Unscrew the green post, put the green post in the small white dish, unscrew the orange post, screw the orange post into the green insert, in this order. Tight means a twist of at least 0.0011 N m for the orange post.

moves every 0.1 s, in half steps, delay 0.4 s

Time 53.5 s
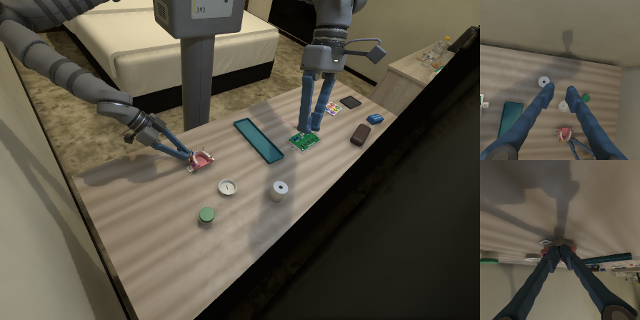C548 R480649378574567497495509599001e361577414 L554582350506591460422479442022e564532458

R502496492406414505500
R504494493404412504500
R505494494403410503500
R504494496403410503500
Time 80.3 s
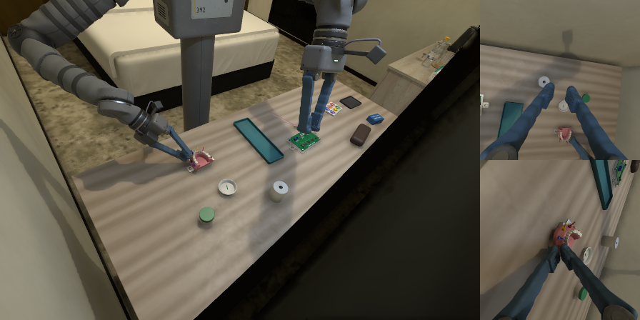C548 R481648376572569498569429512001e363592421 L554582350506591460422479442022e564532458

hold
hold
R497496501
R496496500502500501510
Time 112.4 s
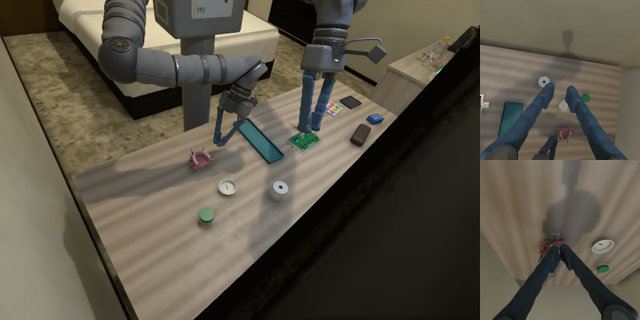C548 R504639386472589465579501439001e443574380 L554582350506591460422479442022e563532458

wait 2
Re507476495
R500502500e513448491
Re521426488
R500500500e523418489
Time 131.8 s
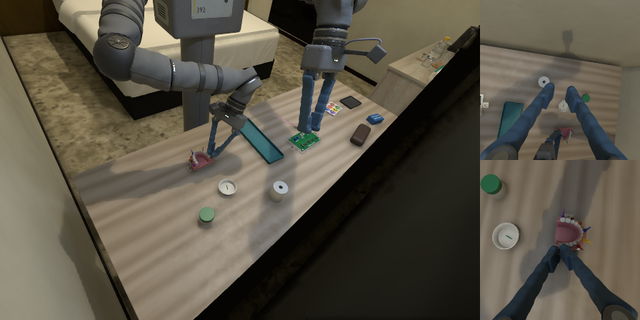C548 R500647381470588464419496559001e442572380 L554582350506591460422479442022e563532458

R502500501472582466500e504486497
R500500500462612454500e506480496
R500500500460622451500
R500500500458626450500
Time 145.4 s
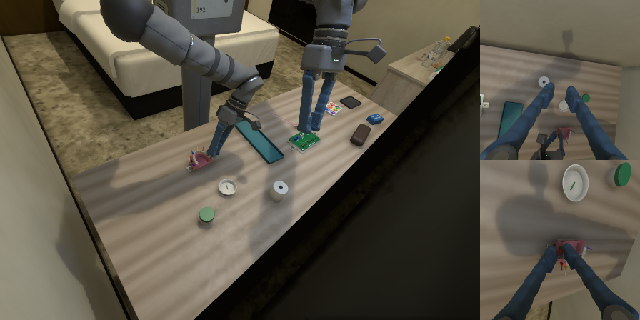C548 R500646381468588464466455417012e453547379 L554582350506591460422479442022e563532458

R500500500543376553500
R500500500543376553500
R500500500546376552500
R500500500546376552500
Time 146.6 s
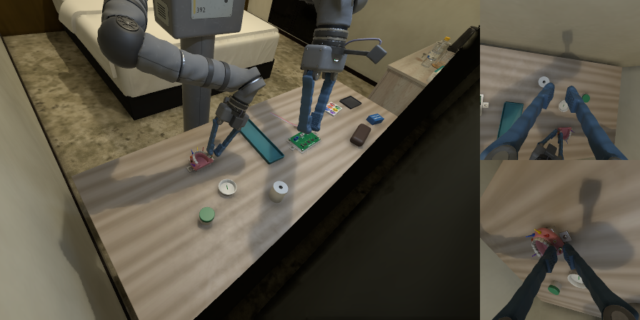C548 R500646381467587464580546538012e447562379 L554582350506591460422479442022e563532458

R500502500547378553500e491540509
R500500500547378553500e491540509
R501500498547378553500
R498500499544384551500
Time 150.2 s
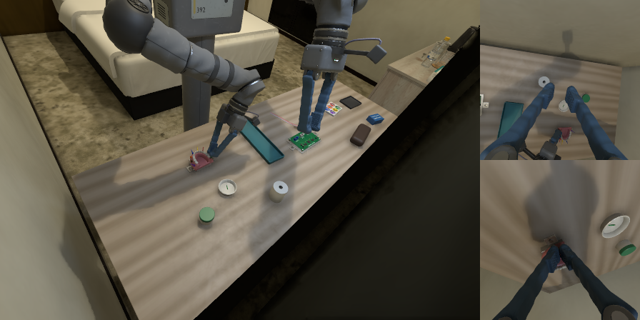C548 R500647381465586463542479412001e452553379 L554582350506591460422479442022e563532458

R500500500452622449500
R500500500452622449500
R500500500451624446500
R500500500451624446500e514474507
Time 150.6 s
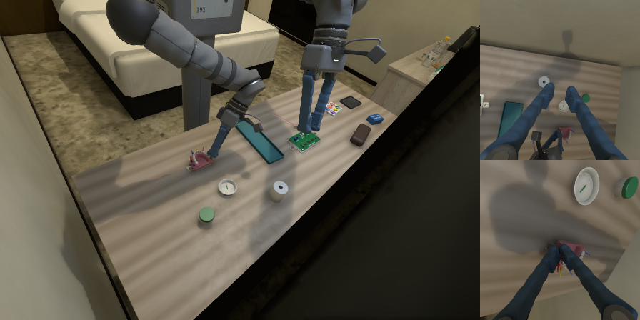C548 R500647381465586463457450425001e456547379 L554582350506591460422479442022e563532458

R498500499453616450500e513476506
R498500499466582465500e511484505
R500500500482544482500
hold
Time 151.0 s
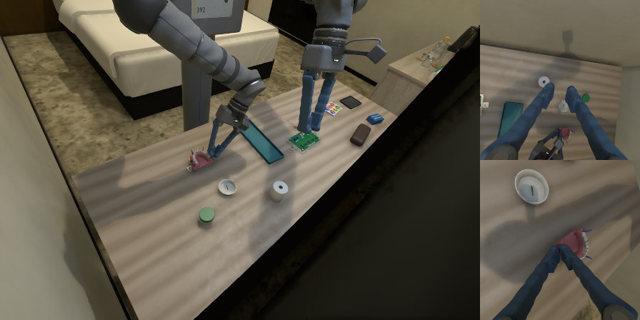C548 R500648381465586463412456481001e459543380 L554582350506591460422479442022e563532458

hold
hold
hold
R499496502
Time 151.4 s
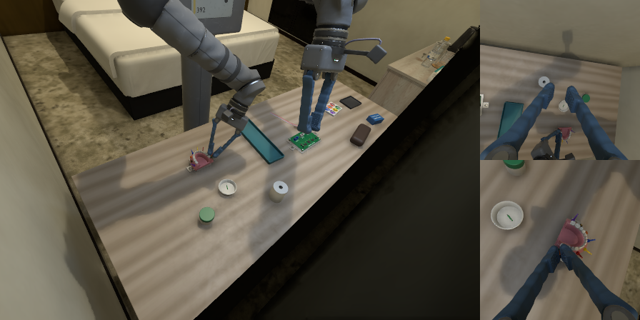C548 R500648381465586463408475528001e460540381 L554582350506591460422479442022e563532458

R501494503500500500510
R501492503500500500506
hold
hold
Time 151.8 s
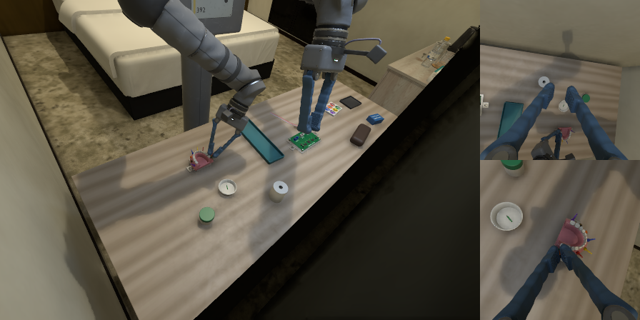C548 R500648381465586463408475529001e461540381 L554582350506591460422479442022e563532458

hold
hold
R500500500501494503500
R500500500516462517500
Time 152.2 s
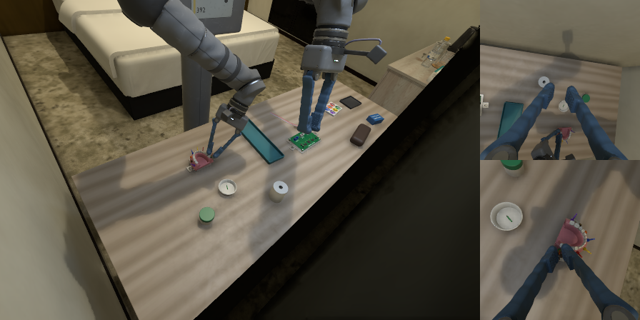C548 R500647381465586463408475529015e460540381 L554582350506591460422479442022e563532458

R500502500530424535496
R500502500541396547500
R500500500547386553500
R500500500548382555500e489534495
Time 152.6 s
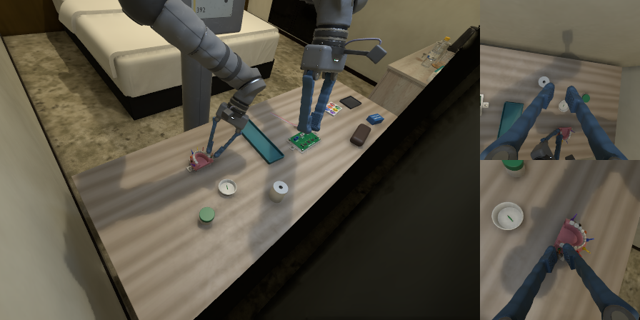C548 R500646381465586463407472523012e461539381 L554582350506591460422479442022e563532458

R500500500548382555500e489536495
R500502500550382556500
R500500500550382556500
R500500500550382556500
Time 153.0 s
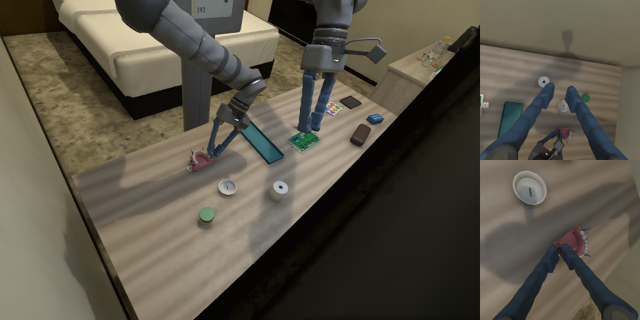C548 R500646381463585463425449457006e459544381 L554582350506591460422479442022e563532458

R500500500549390554500
R499502497535422538500
R497504496519458521500
hold
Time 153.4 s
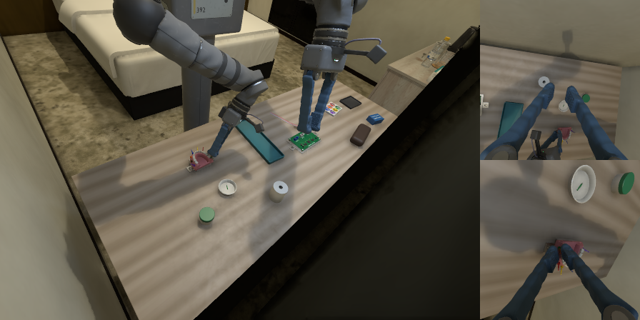C548 R500647381462584462481453414006e458548380 L554582350506591460422479442022e563532458

R498502499502496501494
hold
hold
hold
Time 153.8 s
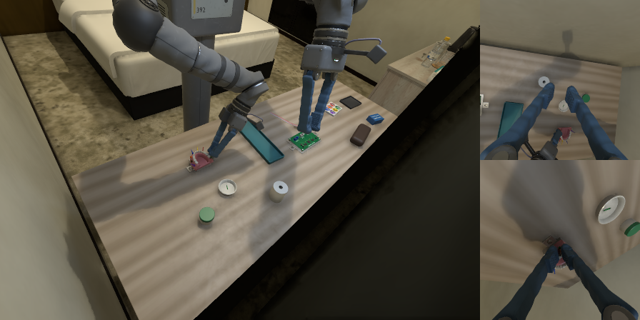C548 R499647381461584462528472408006e457552380 L554582350506591460422479442022e563532458

hold
hold
R500500500496506498500
R500502500483536485500
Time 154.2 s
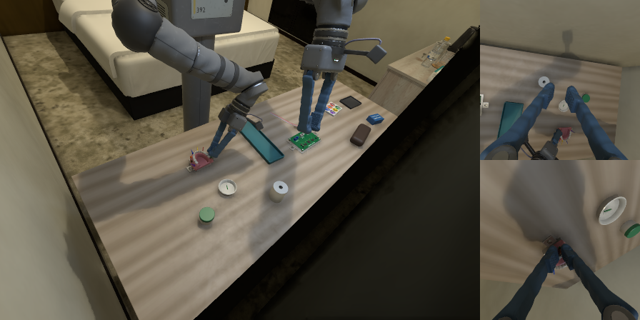C548 R499647381461584462529472408002e456552380 L554582350506591460422479442022e563532458

R500502500467572468500e510486503
R500502500455598455500e512480504
R500502500451608451500
R500502500449610450500
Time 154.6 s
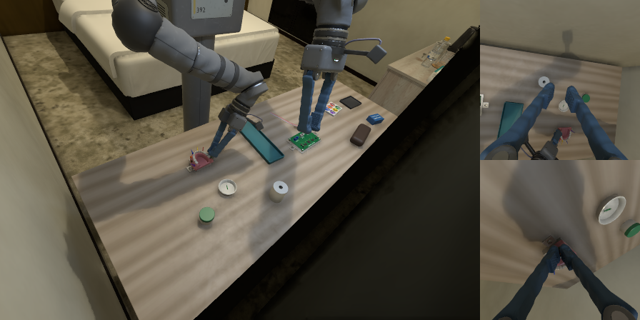C548 R499647381461584462526471408001e456552380 L554582350506591460422479442022e563532458

R498500499449610450500
R498500499449610450500
R498500499449612450500
R500500500447612449500e518474509
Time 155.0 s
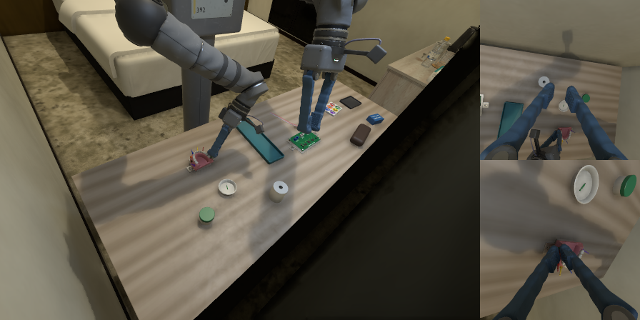C548 R499647381461584462467449421001e458549380 L554582350506591460422479442022e563532458

R501500498451606451500
R498500499463574466500
R498500499482540482500
hold
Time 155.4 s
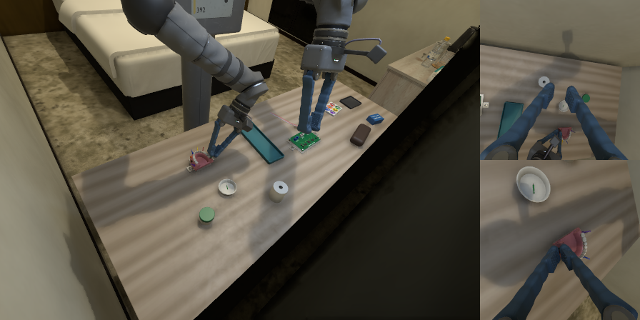C548 R499648381461584462413453486001e463542382 L554582350506591460422479442022e563532458

hold
hold
R500496500
R501494503500500500510
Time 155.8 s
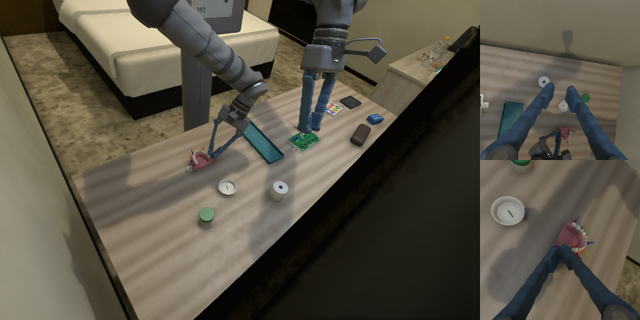C548 R500648381461584462408467522001e464540383 L554582350506591460422479442022e563532458

R501492503500500500506
hold
hold
hold
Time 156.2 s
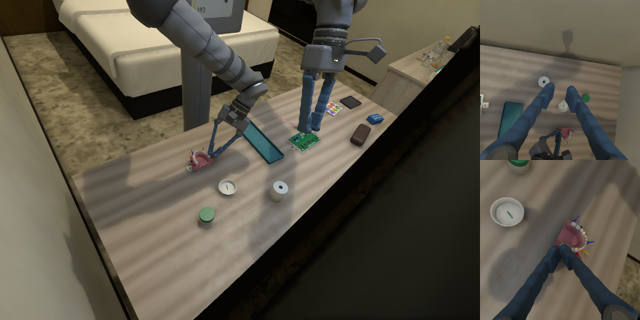C548 R500647381461584462408467522001e464540383 L554582350506591460422479442022e563532458

hold
R502500501
R504496502
R508488506
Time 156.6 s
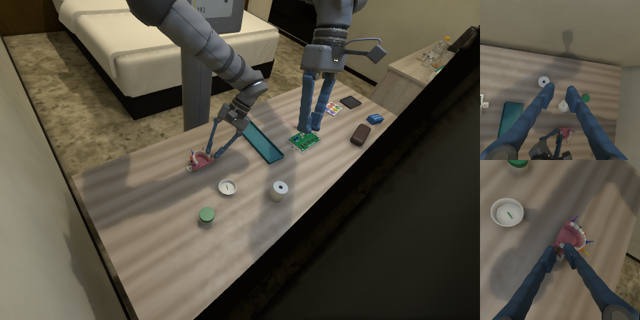C548 R499646381461584462408468523012e464539383 L554582350506591460422479442022e563532458

R514470512
R522454522500500500540
R530436530500500500540
R533430532499500502540
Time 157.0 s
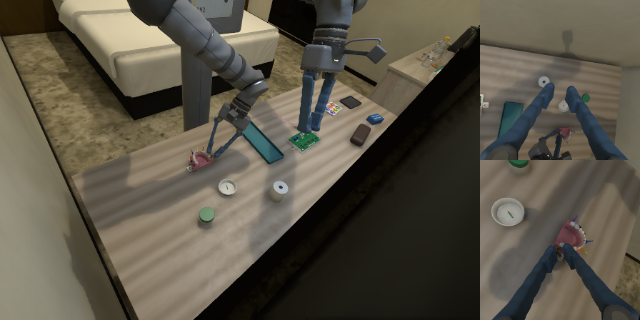C548 R500646381461584462408467522012e464539383 L554582350506591460422479442022e563532458

R523446525499500502540
R513472513501500503516
hold
R502498501
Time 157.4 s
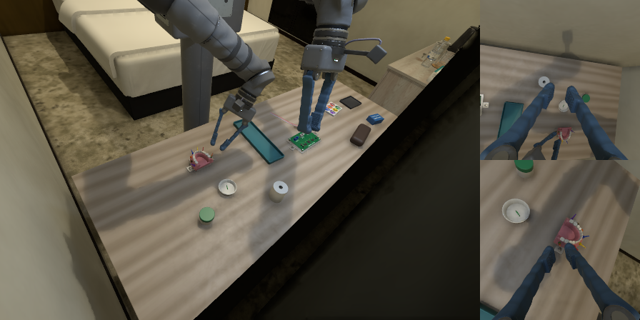C548 R504638385461584462408468522030e467534385 L554582350506591460422479442022e563532458

R499500502500500500500
hold
hold
hold
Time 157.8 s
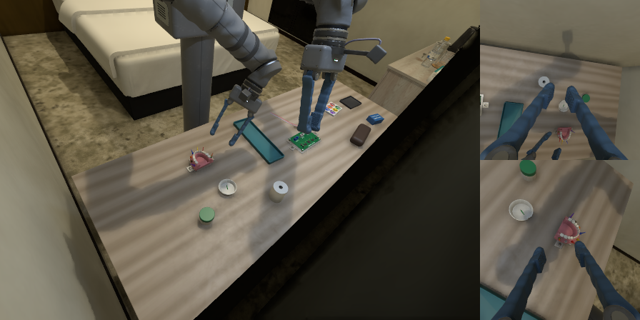C548 R506633387460584462408467522059e469529387 L554582350506591460422479442022e563532458

hold
hold
hold
hold
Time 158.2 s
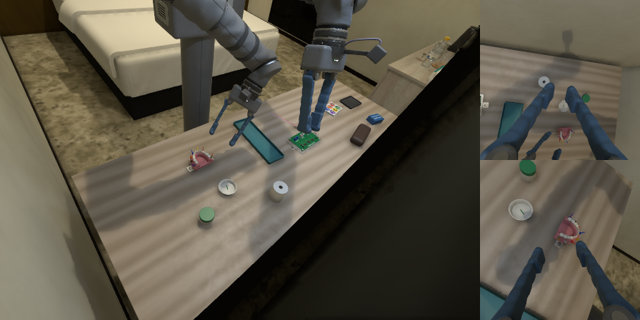C548 R506633388461584462408467522060e469529387 L554582350506591460422479442022e563532458

hold
hold
hold
hold
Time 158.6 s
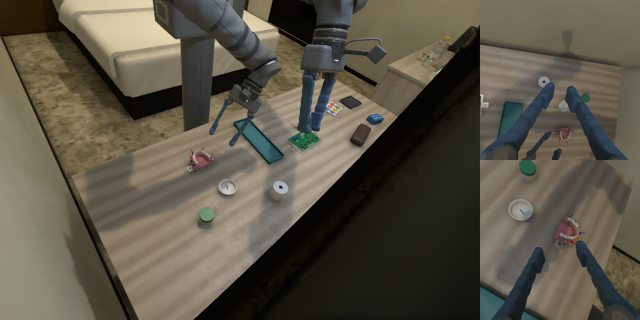C548 R506633388461584462408467522060e469529387 L554582350506591460422479442022e563532458

hold
hold
hold
hold
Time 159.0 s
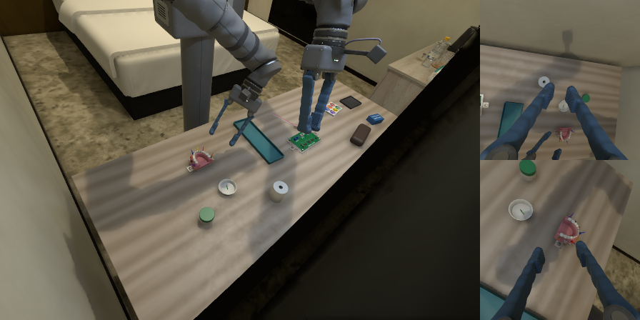C548 R506633388461584462408467522060e469529387 L554582350506591460422479442022e563532458

done
